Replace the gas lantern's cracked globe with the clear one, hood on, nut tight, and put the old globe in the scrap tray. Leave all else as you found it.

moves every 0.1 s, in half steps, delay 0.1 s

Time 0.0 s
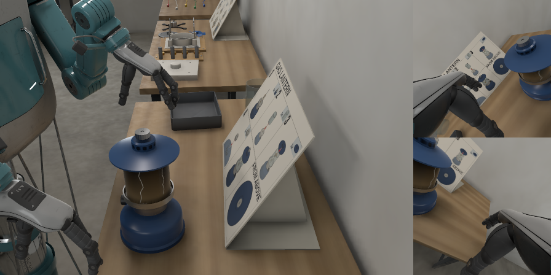C530 R444610355500600500599500483096t515488623i521606624m504606625e351577339 L464595458500600500401500517096t515512623i521394624m504394625e414598506

hold
B501505494
B503517480
B505531463
B507543450
B509548443
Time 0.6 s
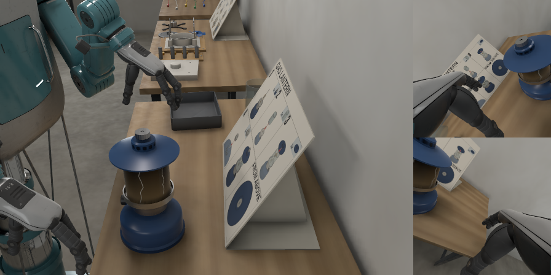C530 R437611359500600500596500473096t515488623i521606624m504606625e343577353 L467595459500600500404500527096t515512623i521394624m504394625e423598512

B509547444
B507539453
B505527468
B502512486
hold
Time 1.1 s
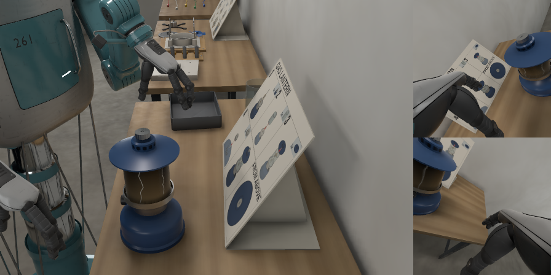C530 R428610367500600500591500459096t515488623i521606624m504606625e334577374 L474595461500600500409500541096t515512623i521394624m504394625e438598519

hold
hold
hold
hold
hold
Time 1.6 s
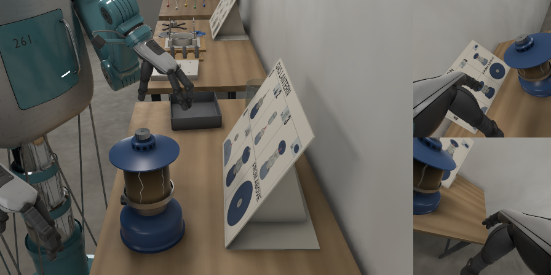C530 R428610366500600500591500459096t515488623i521606624m504606625e334577373 L473595460500600500409500541096t515512623i521394624m504394625e437598519

hold
hold
Ri501500500
Ri502500500m501500500
Rm502500500
Rm502500500
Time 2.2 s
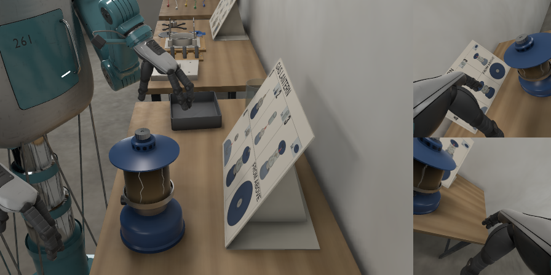C530 R428610366500600500591500459096t515488623i523605624m505606625e334577374 L473595460500600500409500541096t515512623i521394624m504394625e437598519

Ri501500500
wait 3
Lt500501500i500499500
Lt500506498i500493497m500496498
Lt500514493i500485492m500489494
Lt502519488i500481488m500483489
Lt503518487i500482487m500484488
Lt500511490i500489490
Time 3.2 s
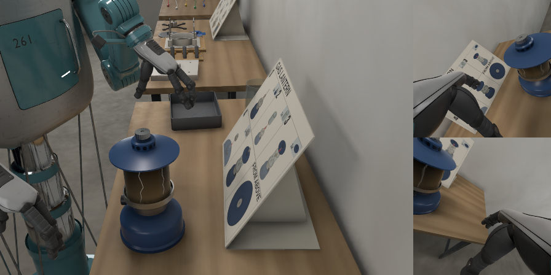C530 R428610366500600500591500459096t515488623i524605624m506606625e334577374 L473595460500600500409500541096t516529614i521379616m504380617e437598519

Lt501506494i500494493m500492493
Lt500502497
Lt498500499
R504492505500504500500t500504501i500492501m500495500 L501504497495500503500i500499499
R512478516500514500500t500510501i500486501m500489500 L506516490482500509500
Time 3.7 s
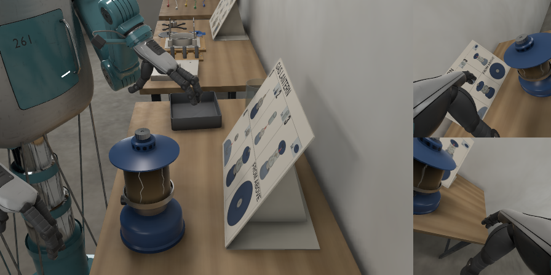C530 R428610366500600500591500458096t515488623i524605624m506606625e335577373 L473595460500600500409500541096t516536606i521371607m504370608e437599519

R521462530500524500500t500511501i500486500m500488500 L510526484473500513500e486514531
R529448541500532500500t500513500i500489500m500488500 L512528483469500513500e493514546
R534442548500536500500t500512500i500488500m500488500 L512530483467500514500e493512550
R537440549500536500500t500512500i500487500m500488500 L512530483465500515500e491512551
R533444544500534500500t500512500i500489500m500488500 L510528484467500514500e492510548
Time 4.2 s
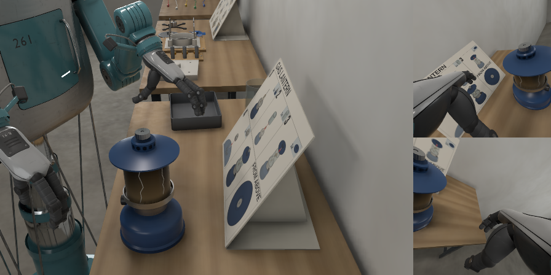C530 R435598376500600500577500436064t515506624i524583625m506587625e355584374 L475602455488596474409500542096t515536606i521370607m504370608e434602530

R531454541500528500500t500511500i500495500m500489500e598488495 L508524485473500513500e494506538
R529462537500522500500t500508500i500497500m500495500e571426450 L506518486478500511500e495504531
R524466531501522502500t500503500m500496500e557376421 L507518488479500508500e494502529
R519470526501524502500t500498500m500499500e556362433 L505518488479498508500e494502529
R519472526503524501500t500503499i500497499m500496499e559370456 L505518488480498510500e495502527
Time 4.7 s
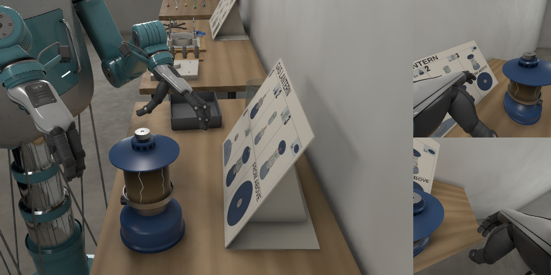C530 R442587386500600499559499419041t515519624i524574625m506575625e376563363 L477607450479586453409500541096t515536606i521370607m504370608e433603538

R523470529503522501500t500502500i500499500m500499500e560382477 L505518488478500509500e499502525
R528464535503526501500t500506500i500498500m500498500e574382497 L506520486476500510500e498500528
R536458542503532501500t500500501i500501500m500501500e587380520 L506524481471500514500e494500523
R544454550500536500500t500499500i500501500e593382539 L506526477468500516500
R546456553500538500500e590398556 L506528475467500514500
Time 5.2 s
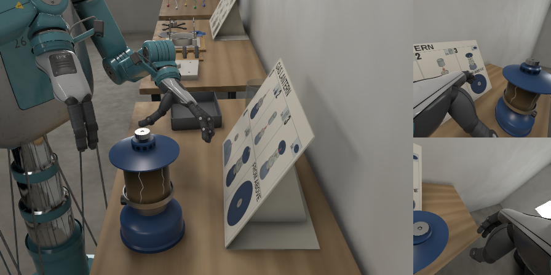C530 R450578395500600500537500407037t515521625i524573625m506573625e397532365 L478612445470570435409499541096t515536606i521370607m504370608e432603544

R550462556500538500500e583416566 L500528473467500514500
R552470557500538500500e576438574 L498526472465500515500
R554490556500538500500e570456579 L497522470465500515500
R553514554500536500500e564474582 L494520470465498515500
R540534541499532498500e548488566 L491518469469498515500
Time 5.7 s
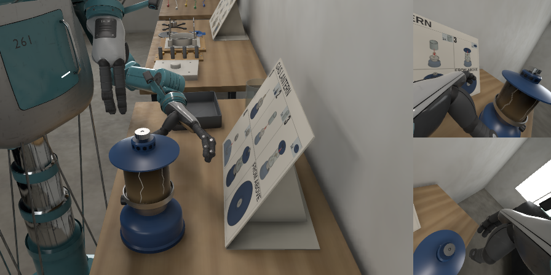C530 R464571410499600500502500400039t515520624i524573625m506574625e417516385 L478618437462542418409500542096t515536606i521370607m504370608e429604543

R521544521501524497500e527496542 L488514470477500511500e511496490
R507536505501514497500e511500519 L489510478486500507500e513498496
R502518499 L496506491493498504500e507500501
hold
hold
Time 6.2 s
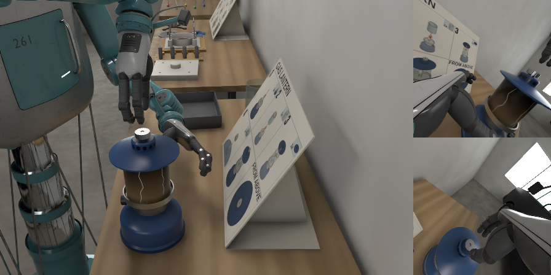C530 R468579414500600500486500401039t515520624i524573625m506574625e421516391 L476620431461526412409500541096t515536606i521370607m504370608e431604542

R500502500 L498500496
R499512498e503496505 L492502484t500495505i500506505m500506505
R499524498e502492508 L488506470t500489510i500512510m500512510e506498481
R499534498e505502506 L483510460t501489509i500512510m500512510e513496476
R499538498 L480512454t501491507i500512509m500512509
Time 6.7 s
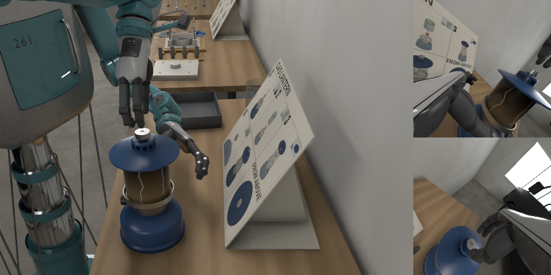C530 R468583414500600500486500401039t515520624i524573625m506574625e422516392 L474621427461526412409500541096t515529613i521378614m504378615e432603539

R500534500 L479512452t500494503i500513508m500512508
R500526500 L479512452t500496502i500514507m500513506
R500514500 L480512459t500496502i500514505m500513504
L483510466t500495503i500512502m500512501
L490508480t500492504i500497499m500501500
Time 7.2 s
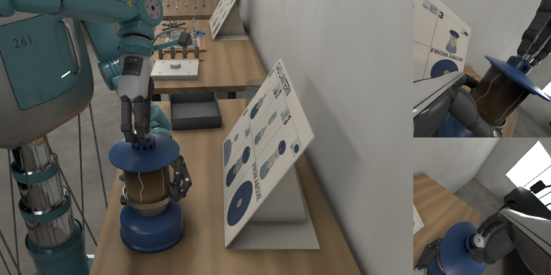C530 R468589414500600500486500401039t515520624i524573625m506574625e423519392 L469624415461526412409500540096t515519620i522397625m504396625e431603529

Lt500490504m500498500
Lt500498500i499506501m500501500
Lt500494501i499517503m500506500
Lt500487503i499522504m500510501
Lt500481504i499521503m501510501
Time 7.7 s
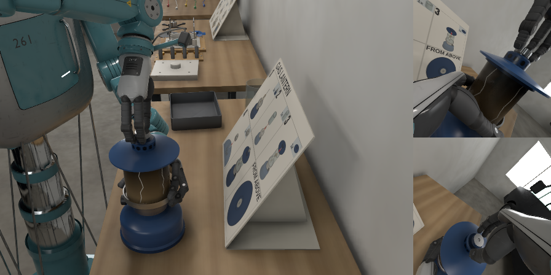C530 R468590414500600500486500401039t515520624i524573625m506574625e422519392 L468624413461526412409500541096t515513622i522399624m504400625e431603528

L494502501t500480504m501507501
Li498520502m501505500
hold
hold
Rt500503500i500498500m500498500
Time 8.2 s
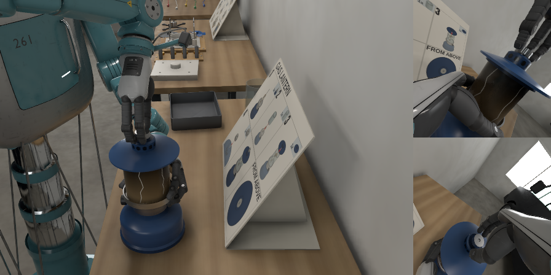C530 R468589414501600500486500401039t515520624i524573625m506574625e422519392 L468624414461526412409500540095t516511623i523398624m503404626e431603528

Rt500508500i500492500m500492500
R502502499t500512500i500489500m500489500
Rt500511500i500488500m500489500
R499502498500498500500t500503500i500499500m500499500
Rt501515495i499494498m500495497
R500502500t503528488i498488495m500489494
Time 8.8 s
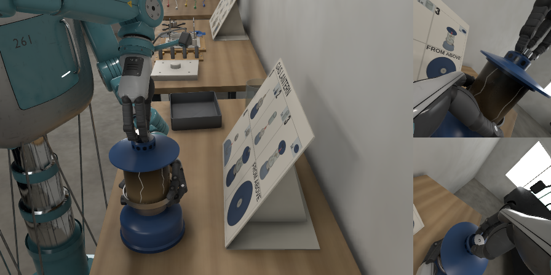C530 R468590414501600500487500401022t515528625i524565626m506565625e422519392 L468624414461526412409500541095t516511623i523397624m503404626e431603528

Rt503533485i497484494m499485493
R501500497500498500500t503531486
R499500498500496500500t503532486i497483494m499483493 Lt499484503i496521503m503503500
R499500498500490500500
R499500498501480502500
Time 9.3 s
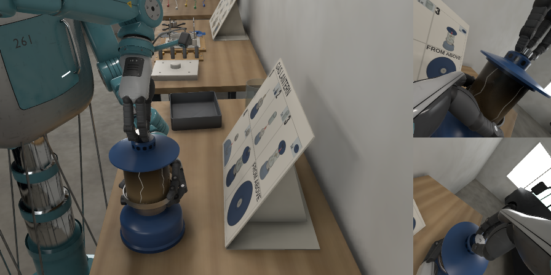C530 R468590414501600500490500401018t516531624i523564625m505564624e422519391 L468624414461526412409500541095t516511623i523397624m503404626e431603528

R499500498500468500500
R499500498500458500500
R499500498500454500500t499533486m500486494e480480477
R499500498500454500500
R502500499500454500500
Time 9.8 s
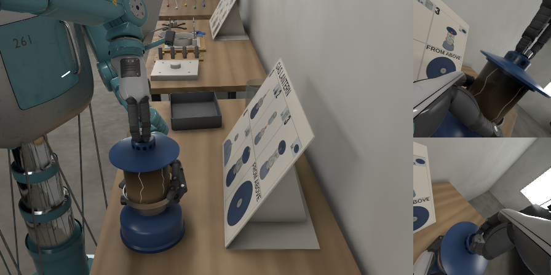C530 R468590414500600500523500403017t522531624i522564625m505561624e418516386 L468624414461526412409500541095t515511623i523397624m503404626e431603528

R502500499500454500500t492532485i499481493
R503500501502454499500
R503500501502450499500t491532485i498479492m501490495
R505500502500438500500e465492464
R504500503500424500500 Lt498485502i497523502m503504500
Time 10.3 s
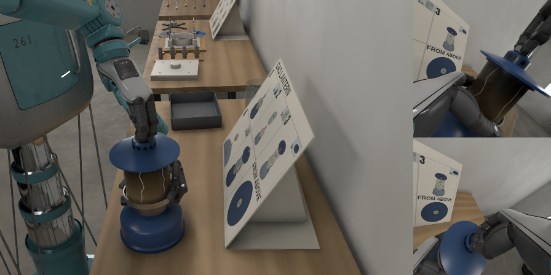C530 R468590414500600500562500422015t521532624i524566626m505559623e411514378 L468624413461526411408500540095t516511623i523397624m503404626e431603528

R504500503503408501500t491531485i498478492m501492496e440496449
R503500501503398501500
R501500502503396501500e433496455
R501500502500400500500t500530486i496481493m500487494
R500500500500416500500t506529488i496484494m499484493e470480488
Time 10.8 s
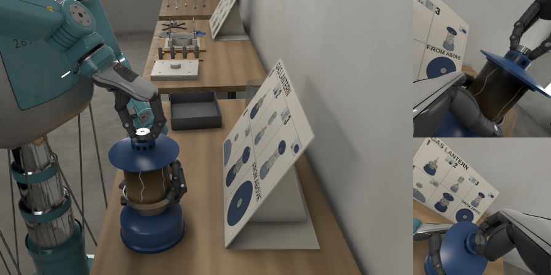C530 R468590414500600500600500496015t506533622i526562625m506564625e395513366 L468625413461526412408500540094t516509623i523396624m504404626e431603528

R499500498503434501500t510529488
R501500497503444501500
R501498497500448500500t512529488e494514492
R501498497500446500500
R501500497500442500500t511527490i496486495m500486495 Lt497488502i496525503
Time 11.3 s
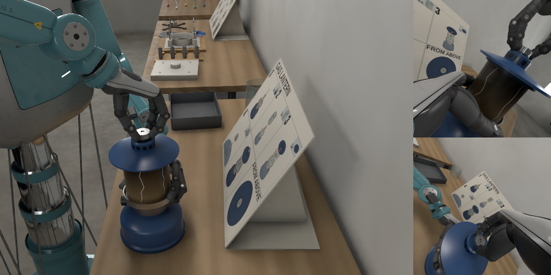C530 R468590414500600500585500552015t507533623i526562625m506564624e392514364 L468625413461526412409500540094t516509623i523396623m504404626e431603528

R500500500500440500500t509523492i496487496m500489496
R500500500500434500500t509528489i496484494m500487495
R500500500500420500500t509532486i496481493m500486494
R498500501500406500500i496481492e554540529
R498500501500398500500
